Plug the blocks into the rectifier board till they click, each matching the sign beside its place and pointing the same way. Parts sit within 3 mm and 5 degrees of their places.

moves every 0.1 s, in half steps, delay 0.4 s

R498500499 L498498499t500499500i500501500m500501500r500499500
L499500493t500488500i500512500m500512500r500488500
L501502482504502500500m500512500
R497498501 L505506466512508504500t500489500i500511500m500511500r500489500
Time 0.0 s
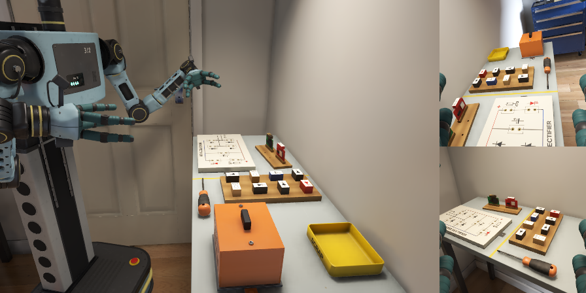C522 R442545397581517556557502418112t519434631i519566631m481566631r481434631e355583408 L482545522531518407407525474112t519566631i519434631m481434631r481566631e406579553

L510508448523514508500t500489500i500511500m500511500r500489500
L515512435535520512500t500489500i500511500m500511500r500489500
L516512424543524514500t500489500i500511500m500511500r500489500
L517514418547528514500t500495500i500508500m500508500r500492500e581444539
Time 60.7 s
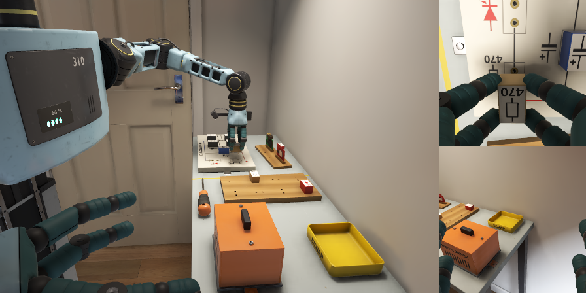C522 R481545296581517555556502417112t519434631i519566631m481566631r481434631e395583308 L515591475500600500492500600017t519516630i519483631m481483631r481517631e446514499

hold
hold
hold
L497496496
hold
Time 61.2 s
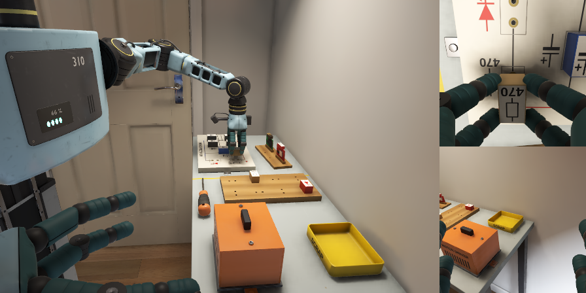C522 R481545296581517555556502417112t519434631i519566631m481566631r481434631e395583308 L515593475500600500492500600017t519516630i519483631m481483631r481517631e446515499

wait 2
L499502502498502499500
L499506502
L499512502498502499500
L497514501
L498520499t500479490i500535479
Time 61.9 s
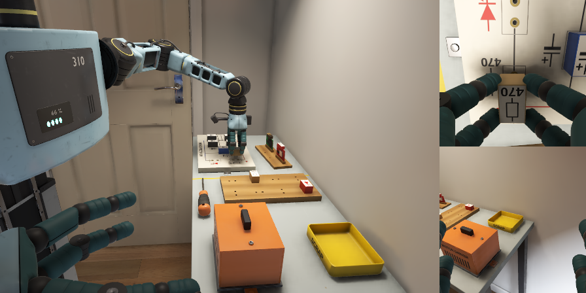C522 R481545296581517555556502417112t519434631i519566631m481566631r481434631e395583308 L515593475500600500492500600017t519516630i519483631m481483631r481517631e446515499

L498522499
L498516499
hold
hold
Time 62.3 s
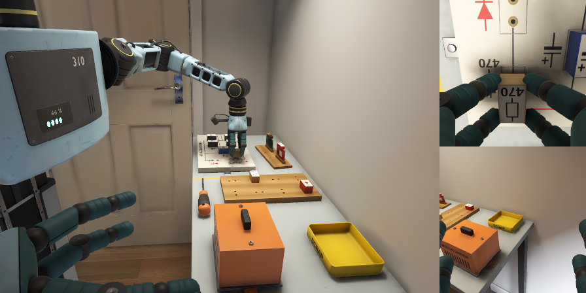C522 R481545296581517555556502417112t519434631i519566631m481566631r481434631e395583308 L515595475500600499494501600017t519516630i519483631m481483631r481517631e447515499

hold
L498510499
L498520499
L498526499
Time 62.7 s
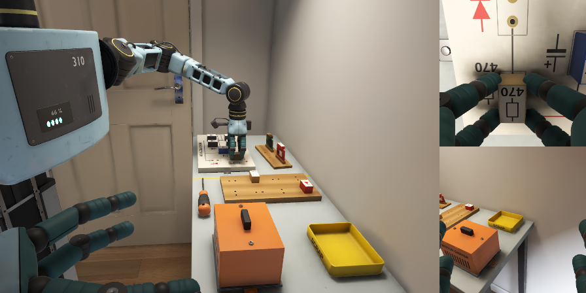C522 R481545296581517555556502417112t519434631i519566631m481566631r481434631e395583308 L515598475500600499493501600017t519516630i519483631m481483631r481517631e447516499

L498532499
L498532499t500477489i500534480
hold
L497518501
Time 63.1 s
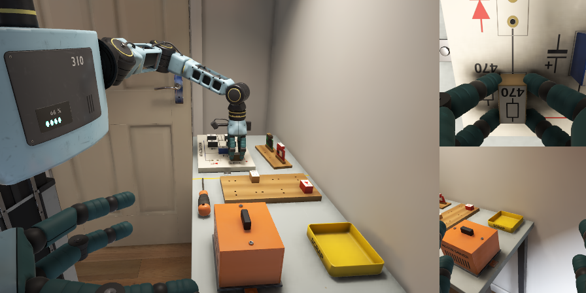C522 R481544296581517556556502417112t519434631i519566631m481566631r481434631e395583308 L515598475501600499493501600017t519517630i519483630m481484630r481517630e447516499

L497506501
L498498499
L498494499
L498492499
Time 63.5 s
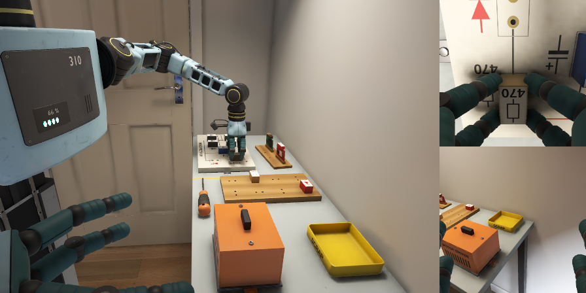C522 R480545296581517556556502417112t519434631i519566631m481566631r481434631e395583308 L515599475501600500493501600017t519517630i519483630m481484630r481517630e448517499

hold
hold
L498490499t500482492i500527486m500527486r500473486
L498486499t500494498i500510497m500510497r500490497
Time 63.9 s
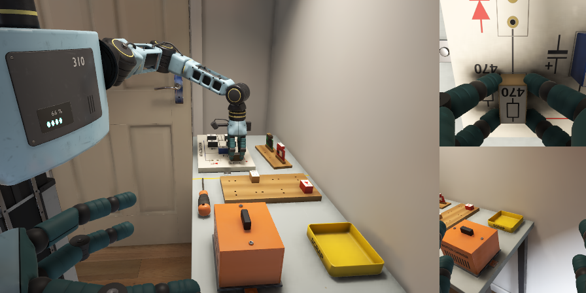C522 R481545296581517555556502417112t519434631i519566631m481566631r481434631e395583308 L515598475500600499493501600017t519517630i519483630m481484630r481517630e447516499

L498472499t500501500i500499500m500499500r500501500
L499456497501498498500t500503500i500497500m500497500r500503500
L509426487501490498500t500505500i500496499m500496499r500505499
L521412473500478500500t500513501i500487500m500487500r500513500
L545416449500454500500
L567434427499432502500
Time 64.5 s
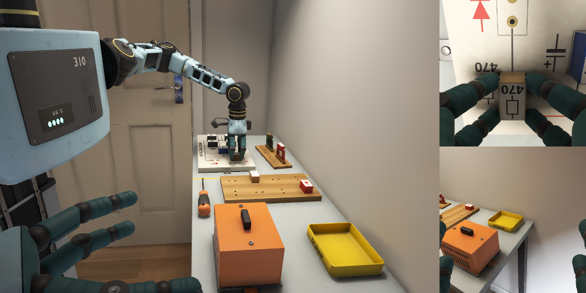C522 R481544297581517555556502417112t519434631i519566631m481566631r481434631e395583308 L515595475501600499493501600022t519518630i519481631m481481631r481519631e446515499

L583456409499418502500e595550463
L590472401500412500500e609552445
L593482398500412500500t500501500e609546434
L591492399500412500500e606544421
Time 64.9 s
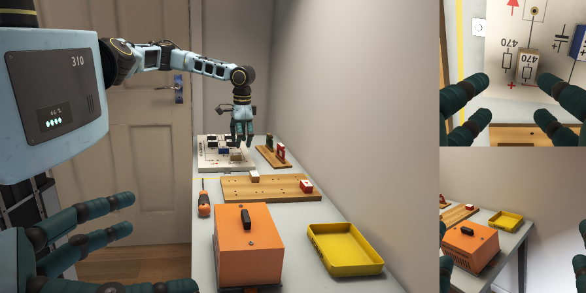C522 R481544296581517555556502417112t519434631i519566631m481566631r481434631e395583308 L522581468501600499470501596045t519530631i519470631m481470631r481530631e451518498

L591498399500412500500e603534410
L592504397501410498500
L592512397501410498500
L590522401501414498500
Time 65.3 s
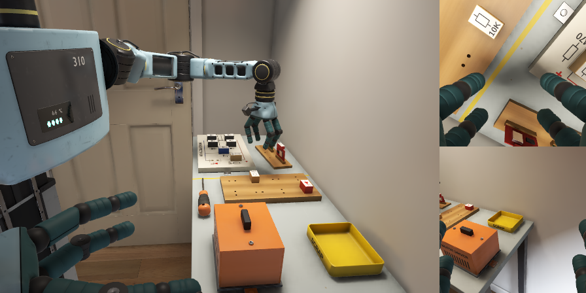C522 R481545296581517555556502417112t519434631i519566631m481566631r481434631e395583308 L538577451500600499426500567047t519532631i519468631m481469631r481531631e470526487

L581538409501424498500
L568552425501438498500
L543558450501460498500
L520550475
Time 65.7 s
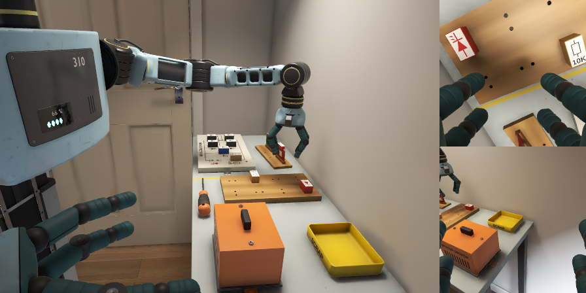C522 R481545296582517555556502417112t519434631i519566631m481566631r481434631e395583308 L554579433499600500402499520048t519532631i519468631m481469631r481531631e486530468

L506534494
Lm500499500
L501510503
Li500498500
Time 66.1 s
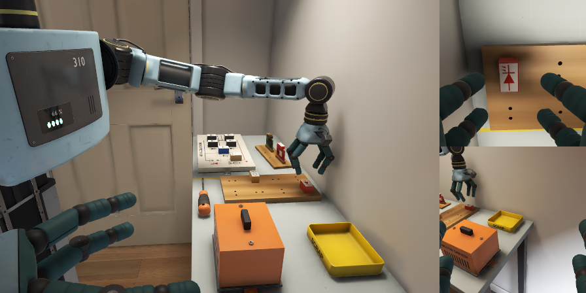C522 R481545296581517555556502417112t519434631i519566631m481566631r481434631e395583308 L563587423499600500400499492047t519532631i519469631m481469631r481532631e493532452

hold
Lt500495500i500504500m500505500r500495500
L501510503i500505500
L501520503499500502500t500495500i500505500m500505500
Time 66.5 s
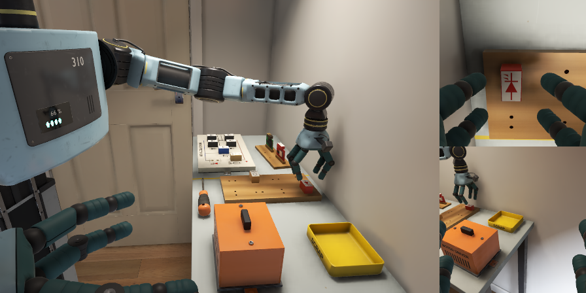C522 R481545296581517556556502417112t519434631i519566631m481566631r481434631e395583308 L563589423501600500400501491046t519532631i519469631m481469631r481532631e493533452

L499534502t500495500i500505500m500505500r500495500
L498544504t500495500i500505500m500505500r500495500
L498542504t500495500i500505500m500505500r500495500
L496532503t500495500i500505500m500505500r500496500
Lt500495500i500505500m500505500r500496500
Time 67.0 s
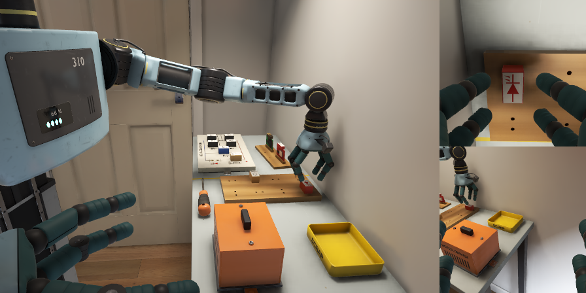C522 R481545296581517555556502417112t519434631i519566631m481566631r481434631e395583308 L564591423500600500400500491036t519527631i519474631m481474631r481527631e493534451

Lt500495500i500505500m500505500r500496500
Lt500498500i500502500m500505500r500496500
Lt500501500i500500499m500502500r500499500
Lt500491497i500515495m500514495r500487496
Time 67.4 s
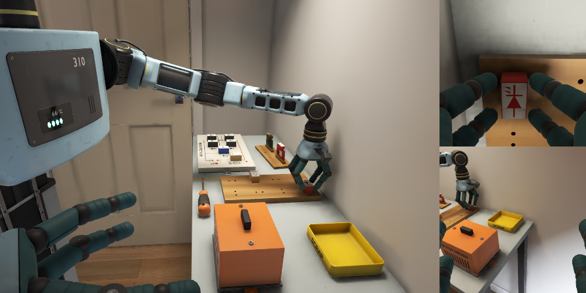C522 R481545296581517555556502417112t519434631i519566631m481566631r481434631e395583308 L564598423500600500400500491024t519520631i519480631m481479631r481522631e492537450

Lt500481492i500529487m500527487r500473488
L498490499t500474487i500537478m500535478r500464479
L497474501i500535479m500534479
L497448501t499476488i500535479r500466480
L493424505500502500500
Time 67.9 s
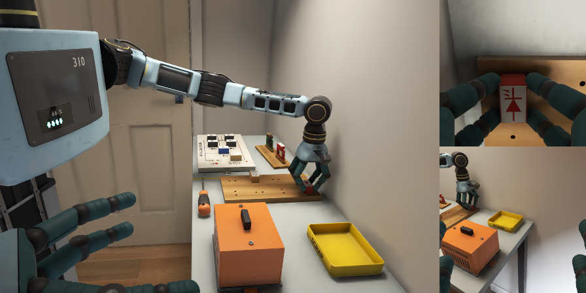C522 R481545296581517555556502417112t519434631i519566631m481566631r481434631e395583308 L564598423500600500400500491018t519517631i519483631m481484631r481518631e492537450

L468408521500520500500m500534479e488468557
L438404544500540500500
L404422569500562500500
L381446586500578500500
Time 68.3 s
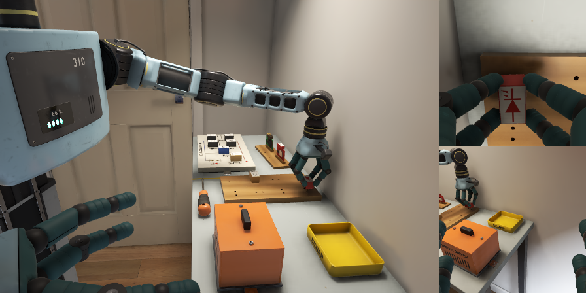C522 R481545296581517556556502417112t519434631i519566631m481566631r481434631e395583308 L564591423500600500400500492016t519516630i519484630m481484631r481517630e492534452

L370470594501586503500
L366484596501588503500
L365494595503590504500
L365498595501590503500
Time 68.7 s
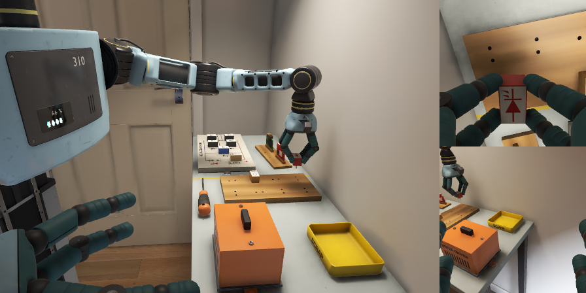C522 R481545296581517556556502417112t519434631i519566631m481566631r481434631e395583308 L551577433502600500403502523017t518516630i519484630m481484631r481518630e484530472

L363504594500590504500
L365508595500590504500
L366518593501590503500e359410538
L373532588501586503500e367414519
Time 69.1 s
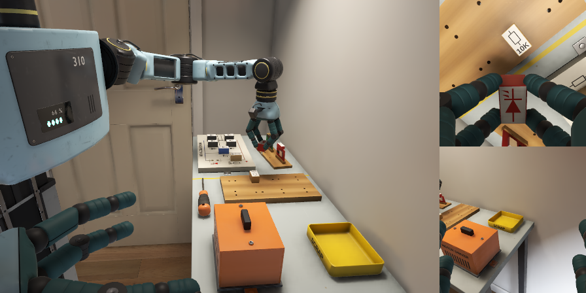C522 R481545296581517556556502417112t519434631i519566631m481566631r481434631e395583308 L528576450502600500428501569017t518516630i519483631m481484631r481518630e463524492

L396558571501566503500e401440506
L423578550501544503500
L457576529
L480558512
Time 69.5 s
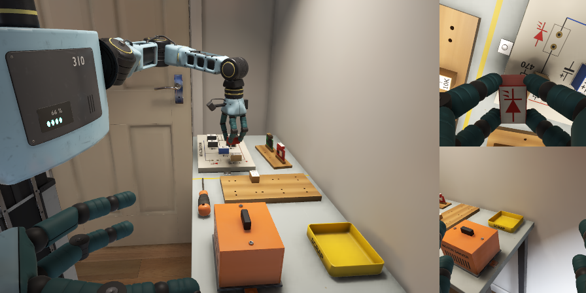C522 R481544296581517556556502417112t519434631i519566631m481566631r481434631e395583308 L506579466501600500473500596017t518516630i519483631m481484631r481518630e438509501

L494532503
hold
L498502499500500500500
Lt500477489
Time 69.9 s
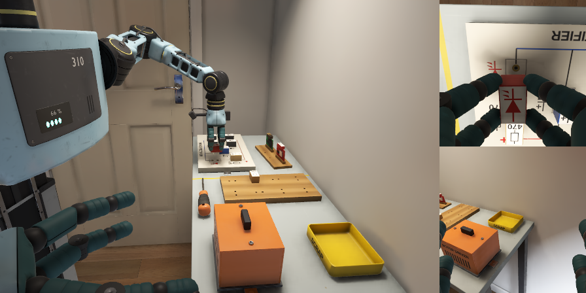C522 R481544296581517555556502417112t519434631i519566631m481566631r481434631e395583308 L496591473500600500492500600017t518516630i519483631m481484631r481518630e432505501

hold
L498500499
L498502499500504500500
L497506501500506500500
L497510501
